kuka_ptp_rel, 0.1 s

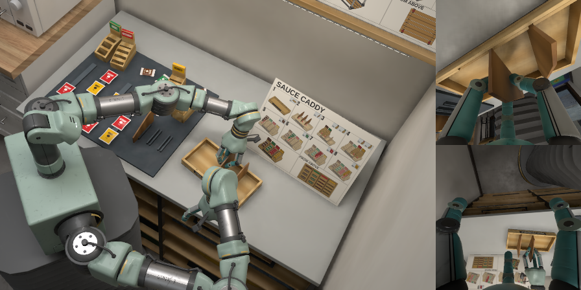R joints 92 47 -74 123 -127 131 120, 402 -208 238, 0 0 -100, 0 100 0, 142, tips 0 -82 147, 71 41 147, -71 41 147. L joints 83 2 -97 36 -108 110 -69, 581 45 65, -30 -13 -94, 42 -91 -1, 0, tips 0 10 146, 6 -5 145, -4 -5 145. Torso joints 344. Base. Camera 60 -706 1575, 29 46 -84, 90 -42 9

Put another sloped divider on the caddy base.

L: PTP_REL {A1 -0.47, A2 -0.33, A3 -0.09, A4 -0.92, A5 0.03, A6 -0.34, A7 -0.46}
L: GRIP(20.8)
